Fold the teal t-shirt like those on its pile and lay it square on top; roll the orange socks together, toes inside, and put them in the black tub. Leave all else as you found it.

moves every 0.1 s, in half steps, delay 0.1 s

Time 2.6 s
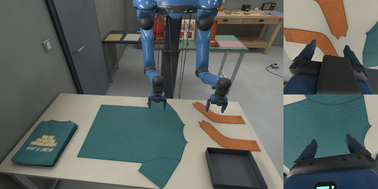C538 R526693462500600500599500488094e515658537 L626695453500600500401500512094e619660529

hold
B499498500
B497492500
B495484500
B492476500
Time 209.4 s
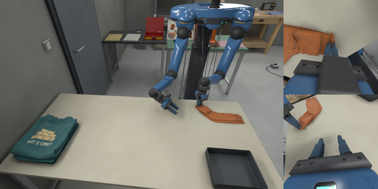C538 R567713473578553468462500408045e566683558 L618725500498600495451504587004e673686559

L504490498504498508500
L506484498507498512500
L506480496507500516500
L506480494509500518500
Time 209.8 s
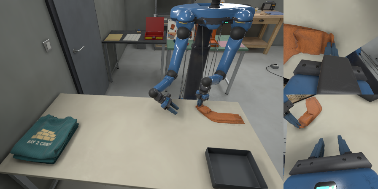C538 R567713472578553468462500408045e566683558 L618723500493600498450498587003e674686558

L508480492511498519500
L507482488515496521500
L509484486519496525500
L509486484521496527500
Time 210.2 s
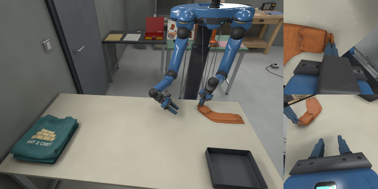C538 R567713472578553468462500408045e566683558 L620719498478597506451484585003e677686556

L511488481523496527500
L511492481525498525500
L511498479525498523500
L509500480525496521500
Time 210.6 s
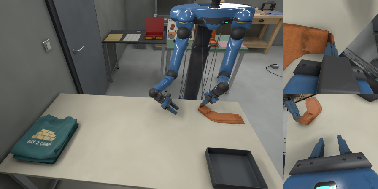C538 R567713472578553468462500408045e566683558 L622716494459589522454459579003e680685550

L509500480525496521500
L511500481525498519500
L511500483523498517500
L509504488521498515500
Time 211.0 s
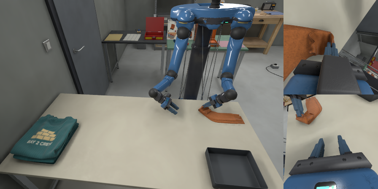C538 R567713472578553468462500408045e566683558 L624716489446576537461438568003e682682543

L507508490519498513500
L506506492514498509500
L504504494510498507500
L502502496506500504500
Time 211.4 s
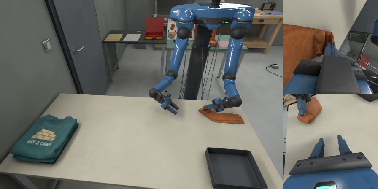C538 R567713472578553468462500408045e566683558 L626718487439564546466426558003e683679537

hold
hold
hold
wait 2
L500502500
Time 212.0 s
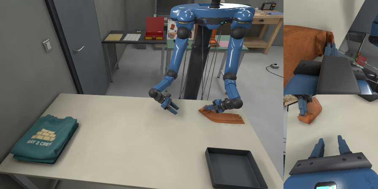C538 R567713472578553468462500408045e566683558 L626718486438562548468424556003e683678535

hold
hold
L500500502
hold
L500500500500500500510
